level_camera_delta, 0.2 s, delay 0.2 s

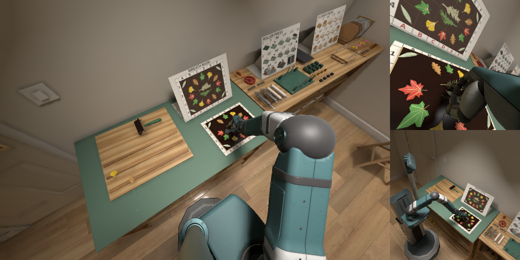R 242 754 453, 2 100 5, 9 -5 99, 3, tips 17 32 106, 19 56 108, 6 43 71. Base. Head 58 60. Camera 788, 0 87 50, 100 0 0

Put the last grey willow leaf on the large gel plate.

R508493521500503502499t500500500i500499500m500500501 E500500
